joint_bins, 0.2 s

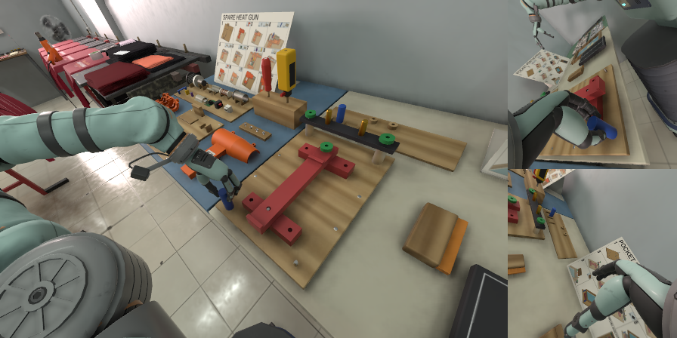R joints 108 91 -62 106 124 -89 51, 540 -272 1085, 0 0 -100, 94 34 0, 81, tips 13 -10 103, 18 89 104, 3 90 105. L joints 102 127 -93 139 149 -59 -37, 335 294 916, -2 -4 -100, -35 94 -3, 18, tips 12 -23 104, 21 -53 105, 5 -53 105. Torso joints 144. Base. Head 36 35. Camera 200 52 1252, 49 49 -72, 57 -81 -15

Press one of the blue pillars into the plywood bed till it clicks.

128 128 128 128 128 128 128 255 128 128 128 128 128 128 128 128 128 128 128 128 128 128 128 128 75 128 131 128 128 125 128 128 125 128 128 128 128 128 128 128
